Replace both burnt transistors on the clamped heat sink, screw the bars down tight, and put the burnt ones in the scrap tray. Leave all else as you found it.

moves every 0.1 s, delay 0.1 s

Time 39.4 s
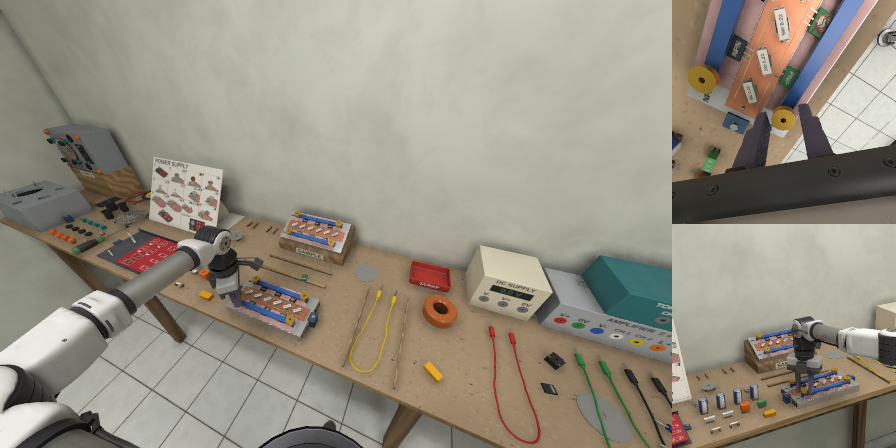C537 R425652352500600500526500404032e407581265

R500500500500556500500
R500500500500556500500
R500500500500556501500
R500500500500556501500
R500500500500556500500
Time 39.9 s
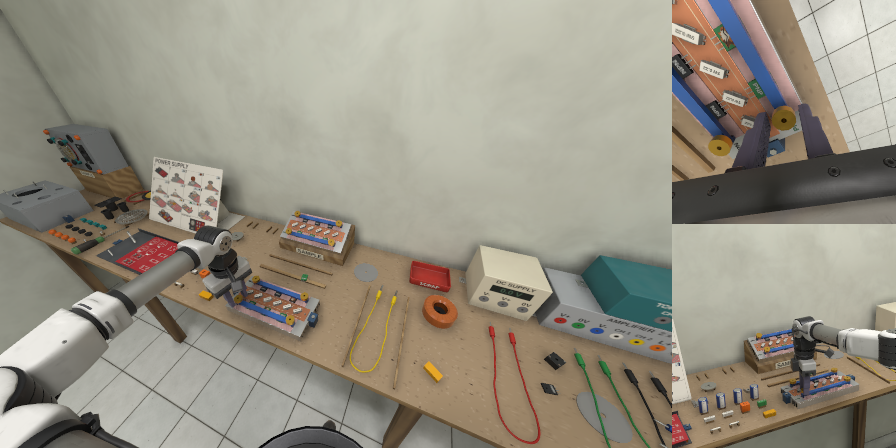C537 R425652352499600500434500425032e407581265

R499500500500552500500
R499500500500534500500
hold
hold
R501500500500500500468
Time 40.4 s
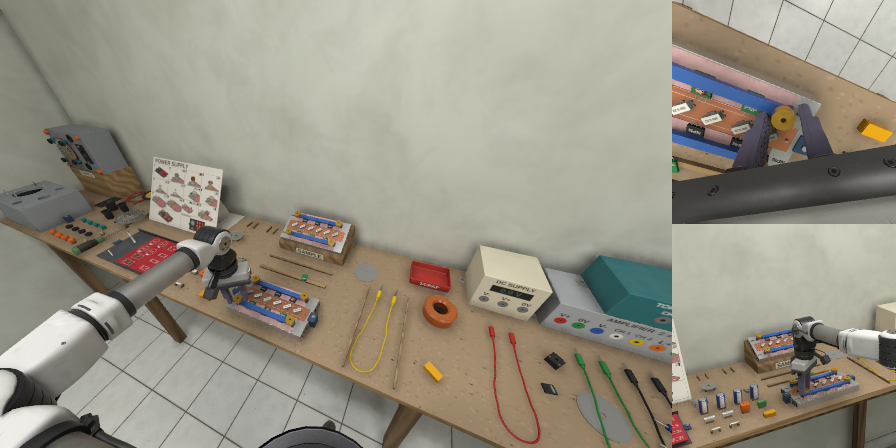C537 R425652352500600500403500475032e407582264

hold
R500500500
hold
hold
hold
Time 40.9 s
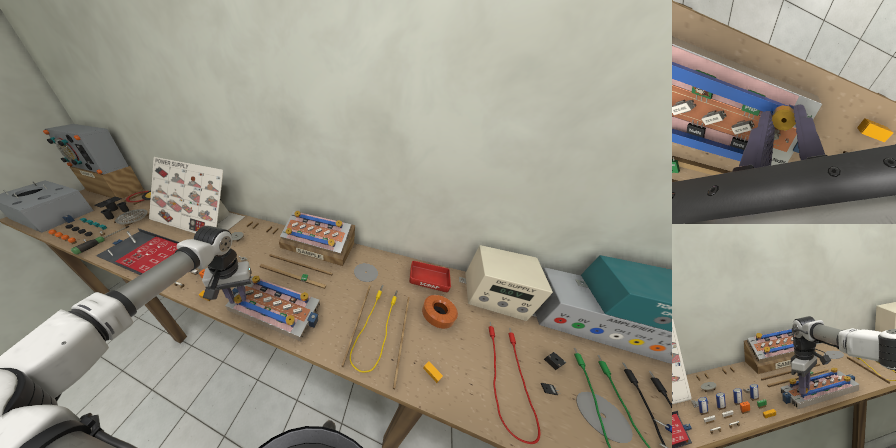C537 R425652352500600500403500475023e407582264

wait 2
R500500500500478500500
R500500500500456500500
R500500500500445500500e500500500
R500500500500444500500
R500500500500444500500
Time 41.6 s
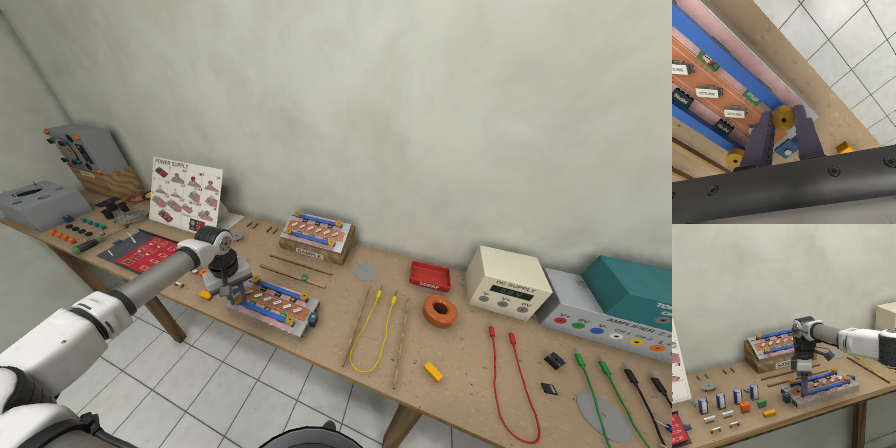C537 R425652352500600500426500433022e407581264

R500500500500444500500
R500500500500444500500
R500500500500444500500
R500500499500444500500
R500500499500444500500e500500500
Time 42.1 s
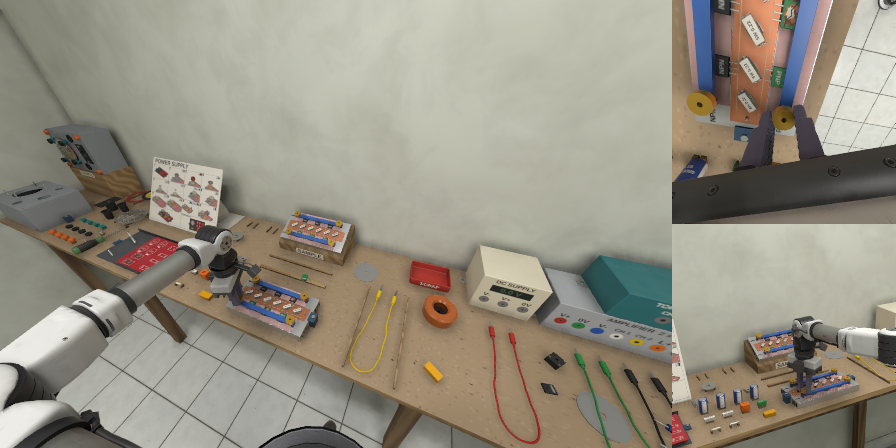C537 R425652352499600500515500401022e407580265

R500500499500444500500
R500500499501444500500
R500500499501444500500
R500500499500444500500
R500500499500444500500
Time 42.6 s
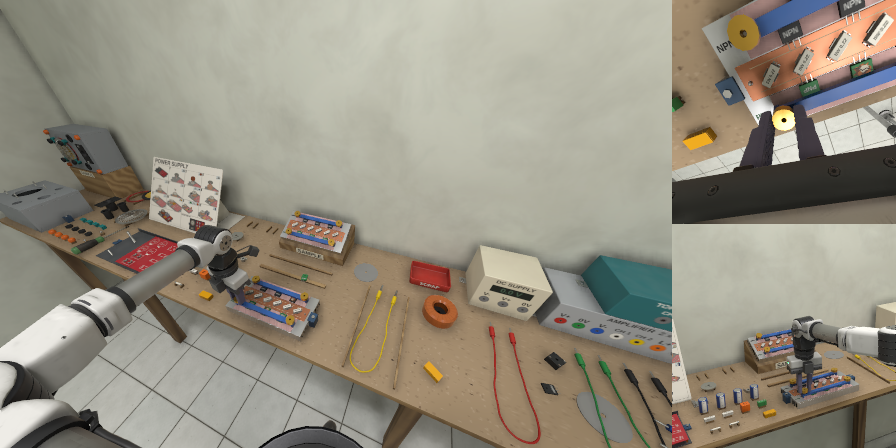C537 R425652352500600500591500458022e407579265

R500500499500445500500
R500500499500445499500e500500500
R500500499500444500500
R500500499500444500500
R500500499500444500500
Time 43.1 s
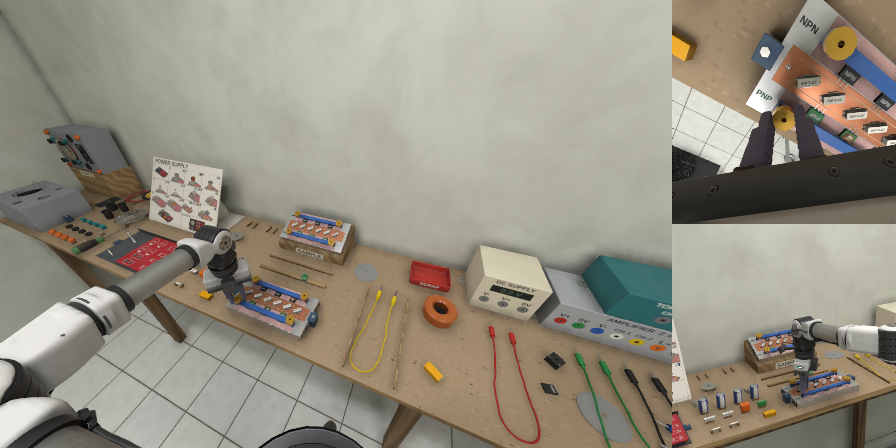C537 R425651352500600500586500551022e407578265

R500500499500444500500
R500500499500444500500
R500500500500444500500e500498499
R500500500500444500500
R500500500501444500500
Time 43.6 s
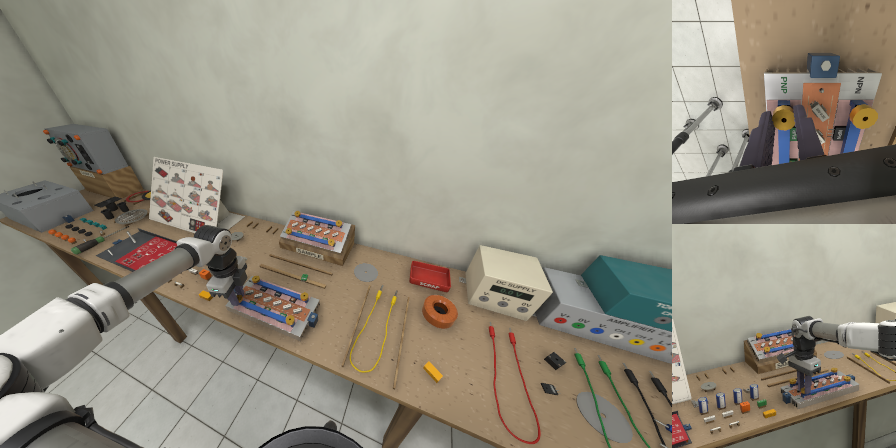C537 R425651352500600500505500600022e407575265

R500500500501444500500
R500500500500444500500
R500500500500448500510
R500500500500466500500
R500500500500486500500
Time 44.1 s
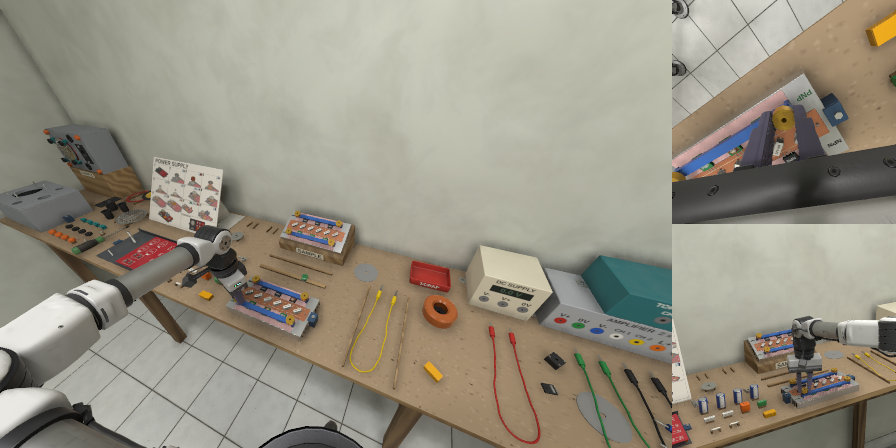C537 R425651352500600500420500561022e408573266

hold
hold
hold
R500500500500522500500
R500500500500544500500
R500500500500555500500
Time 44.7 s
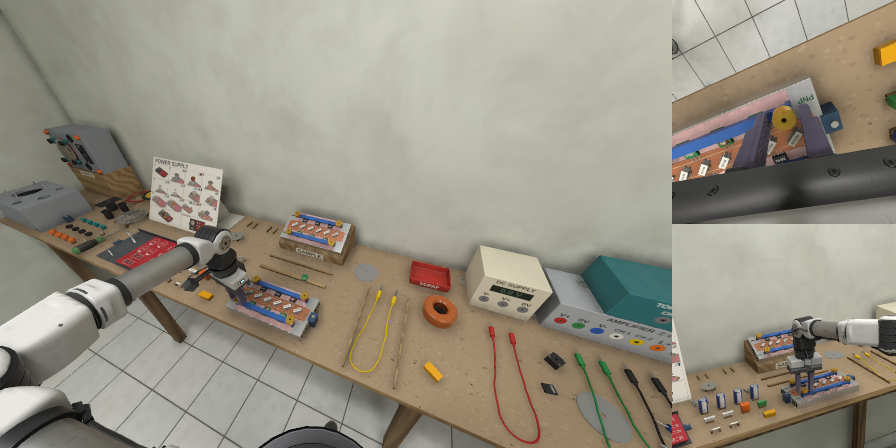C537 R425651352500600500419500558032e408572266

R500500500500555500500
R500500500500556500500e498510497
R500501500500556500500
R500501500500556500500
R500500500500556500500
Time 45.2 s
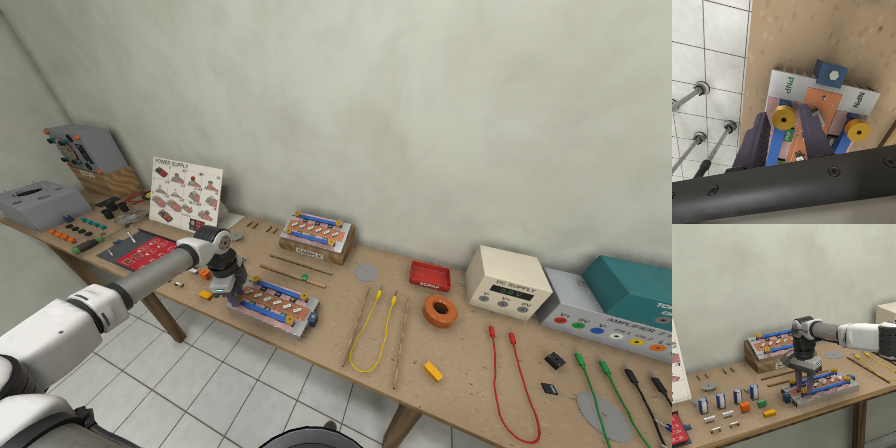C537 R425651352500600500503500600032e407576265

R500500500500556500500
R500500500500555500500
R500500500500555500500
R500500500500556500500
R500500500500556500500
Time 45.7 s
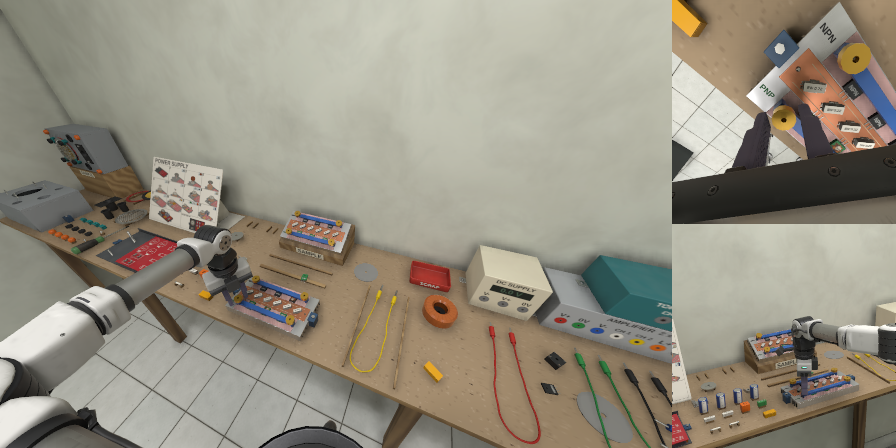C537 R425651352500600500584500554032e407578265

R500500500500556500500
R500500500500556500500
R500500500500556500500
R500500500500556500500
R500500500500556500500
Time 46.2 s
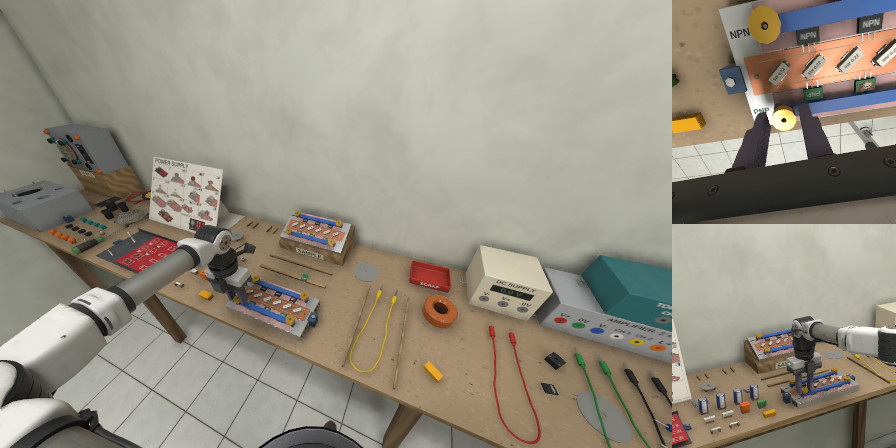C537 R425651352500600500591500459032e407579265

R500500500500556500500
R500500500500552500500
R500500500500534500500
hold
hold
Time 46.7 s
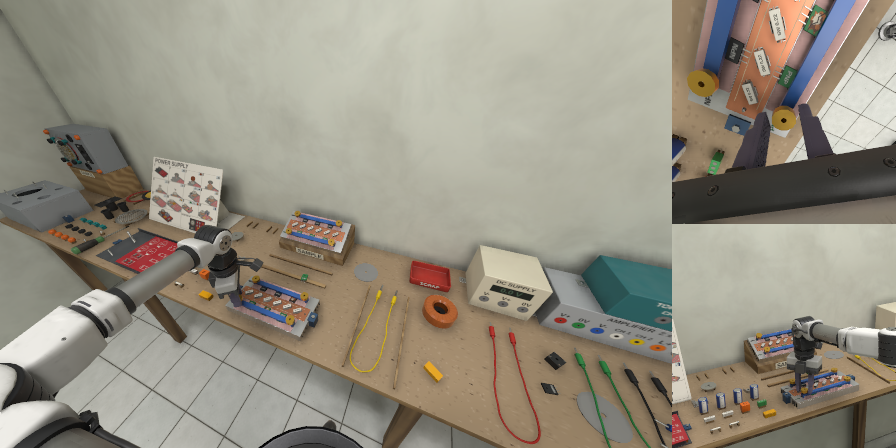C537 R425651352500600500527500404032e407580265

R500500500500500500468
hold
hold
hold
hold
hold
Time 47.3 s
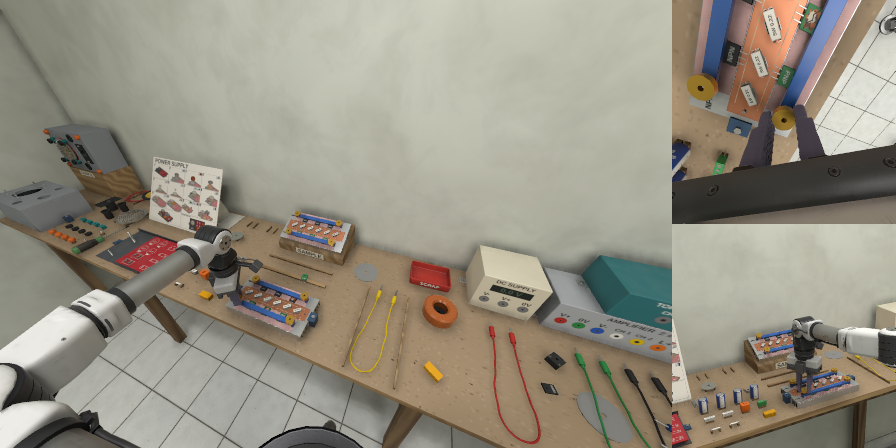C537 R425651352500600500525500403023e407580265

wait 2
R500500499500479500500
R500500499500457500500e500500500
R500499499500446500500
R500499499500445500500
R500499499500445500500
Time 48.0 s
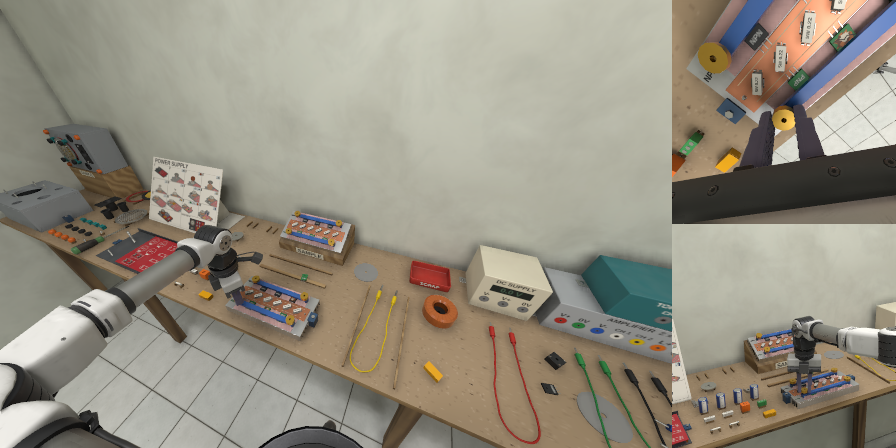C537 R425651352500600500566500425022e407580265

R500499499500445500500
R500499499500446500500
R500498499500446500500e500500500
R500498499500445500500
R500498499500445500500
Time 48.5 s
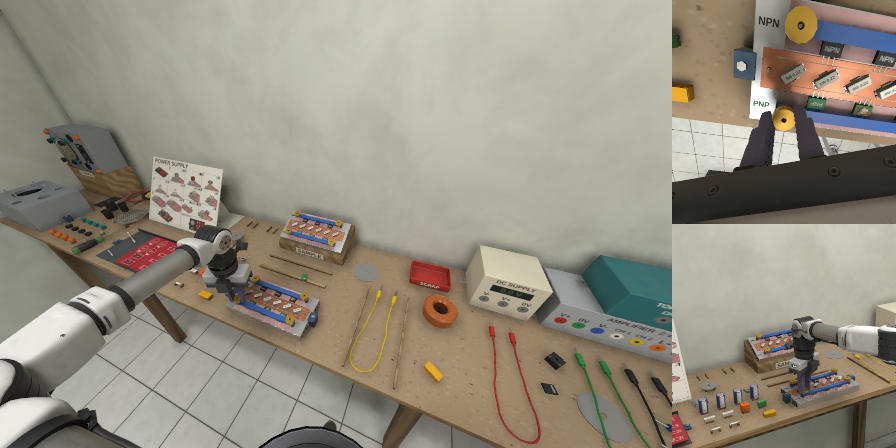C537 R425651352500600500599500511022e407578265

R500498499500445500500
R500498499500445500500
R500498499500445500500
R500497500500445500500
R500497500500445500500
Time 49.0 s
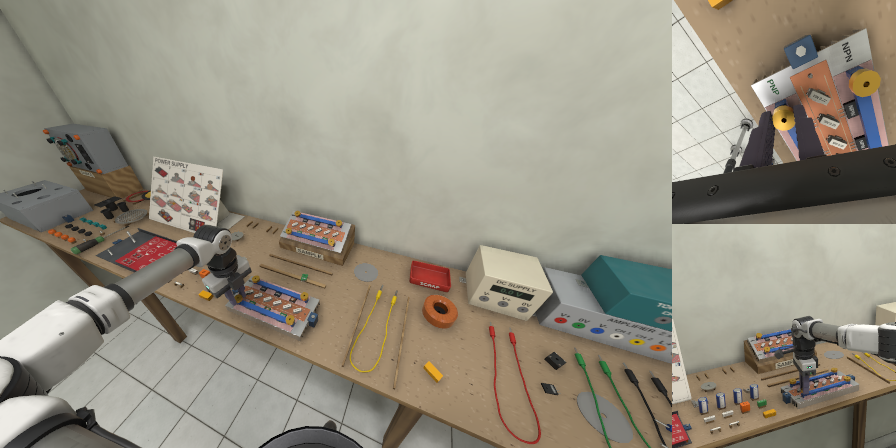C537 R425651352500600500548500588022e407577265

R500497500501445500500
R500497500501446500500
R500497500500449500500
R500499499500467500500
hold
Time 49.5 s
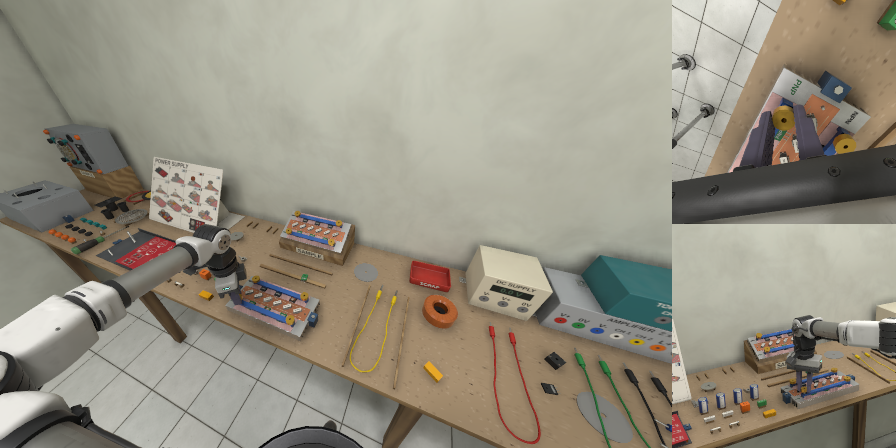C537 R425650352500600500457500590022e408573265

R500500500500498500500
hold
R501498501500502500500
R500489504500512500500
R500479511500524500500e502498507
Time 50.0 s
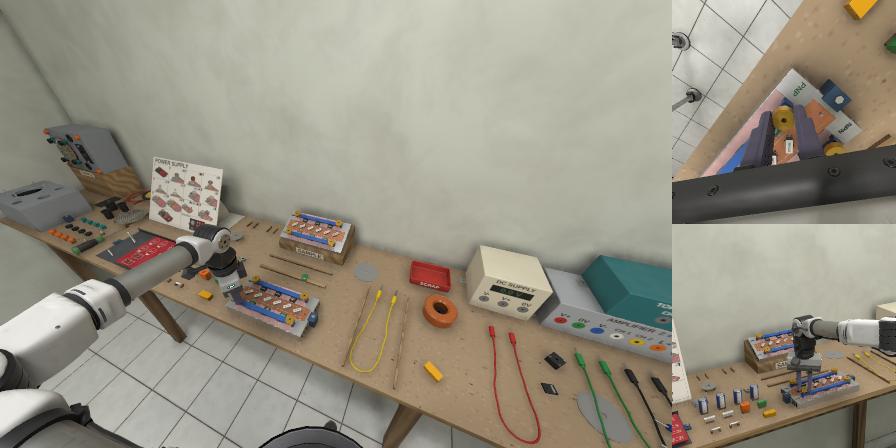C537 R425650352500600500449500586022e408573265

R499478525500539500500
R499486538500551500500
R499494546500557500500
R499498548500558501500
R499501547501558501500
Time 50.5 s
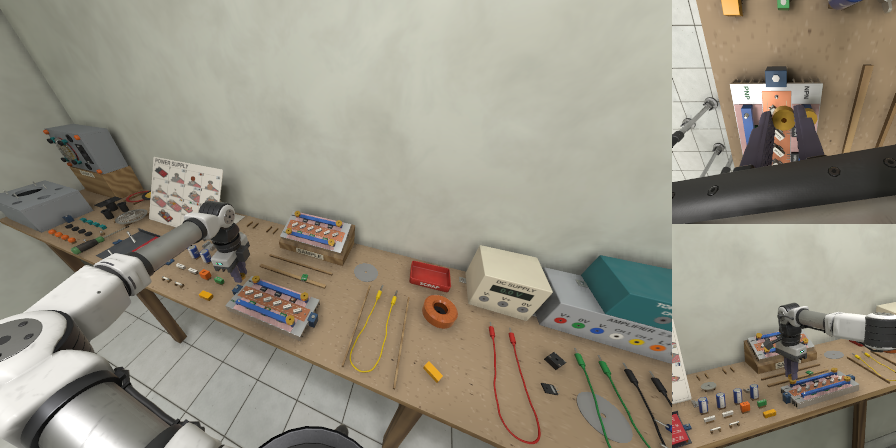C537 R425643368501600500525500597022e411574277

R498505546501558501500
R498516539501558500500
R499527530501558500500
R499537516501558500500
R499540506501553501500
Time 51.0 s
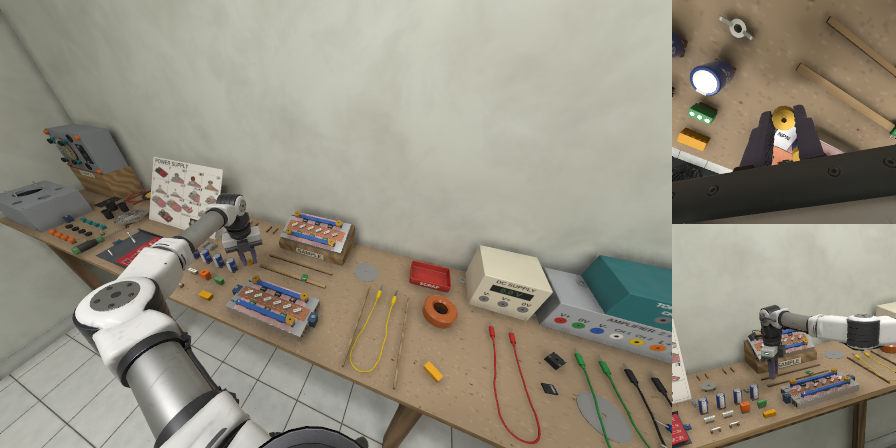C537 R424650388501600500595499530022e421582297

R499533500500534501500
R500521500500514500500
R500510500
hold
hold
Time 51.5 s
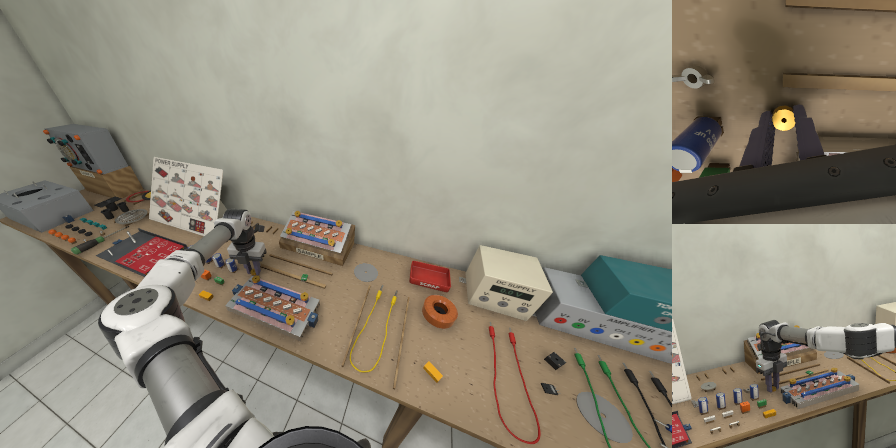C537 R424663388501600499599499489022e423590299

hold
R500499500500500500512
hold
hold
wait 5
R500483500500511500500
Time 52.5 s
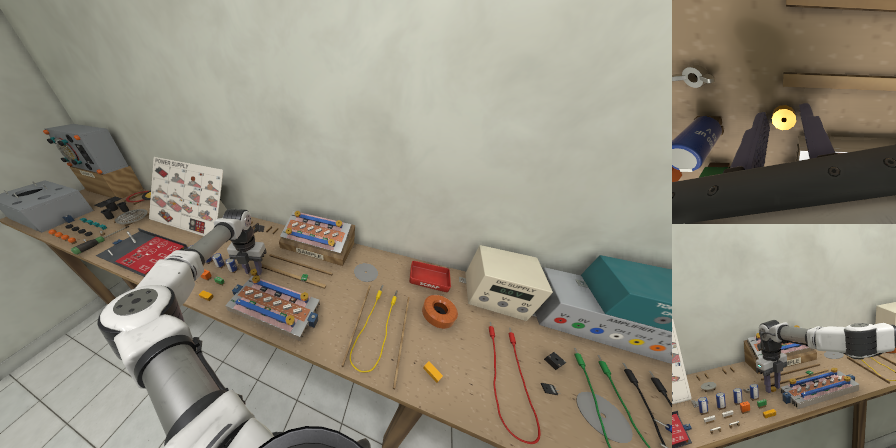C537 R424662388500600500599499490034e423590299

R501464499500523500500
R506448493501537501500
R514448483500546500500
R525462468499551500500
R535480455499553500500
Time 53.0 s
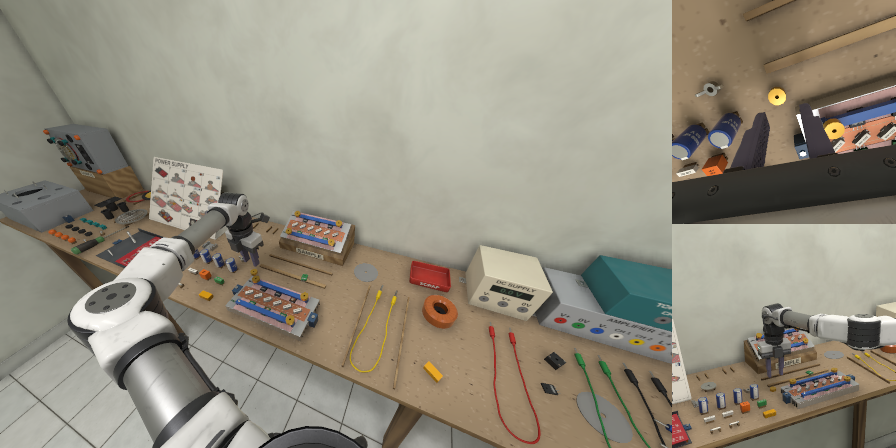C537 R426645385500600500584500446034e420580295

R542494448500553500500
R543498446500552500500
R544501446499552500500e486501468
R544502446498553500500e489503473
R544503447498553499500e490505475
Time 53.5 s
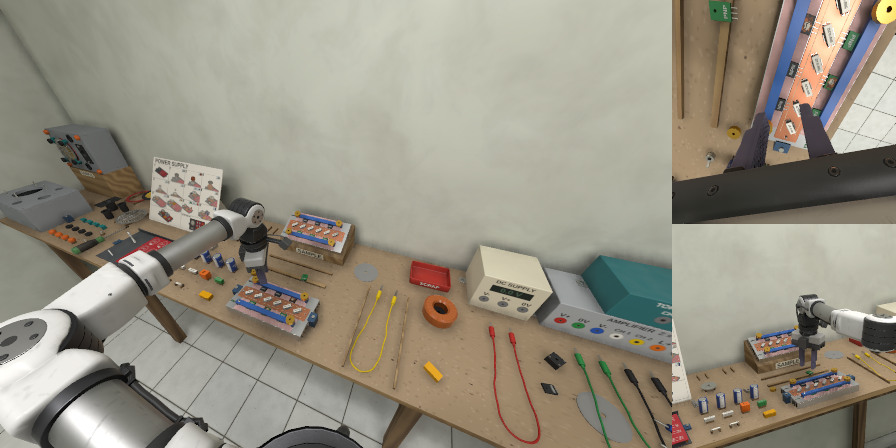C537 R446639361499600501508501400034e411576278

R542504448499551499500e492505478
R536512455499542499500
R528518466499531500500
R516515481499517500500
hold
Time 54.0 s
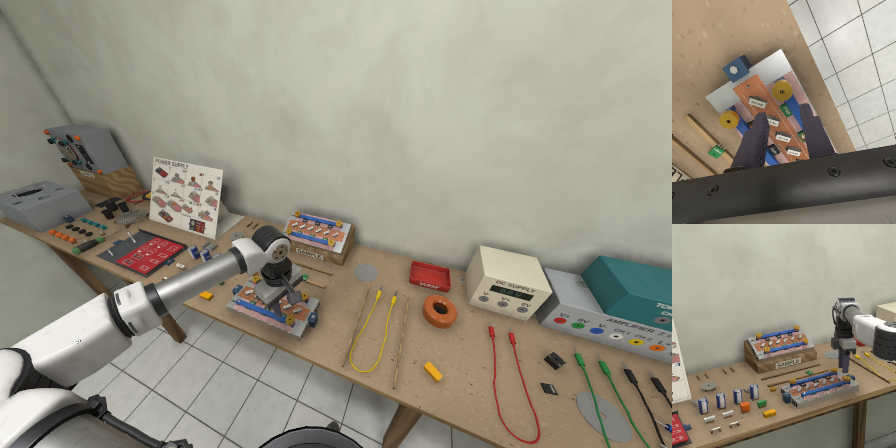C537 R465643338499600500434500425034e408579268

R501501499
R500500500500500499500
hold
R500500500
R500502500
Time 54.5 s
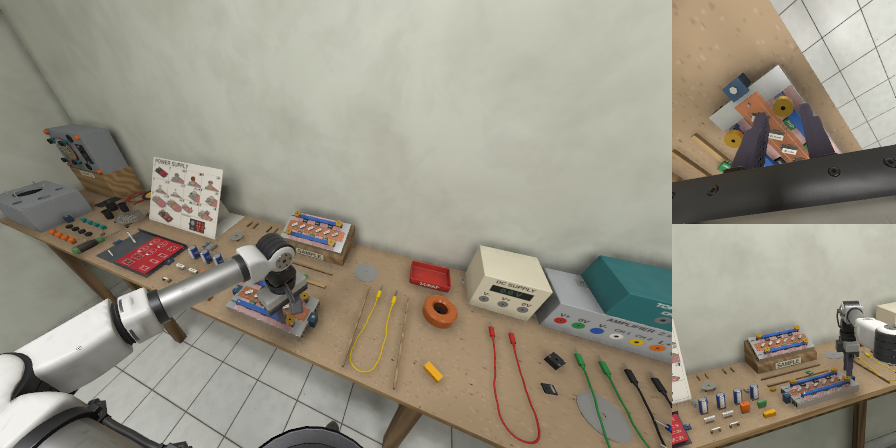C537 R467645336500600500430500429034e408580268

R501510501
R501518501
R500519501
R500514500
R500507500
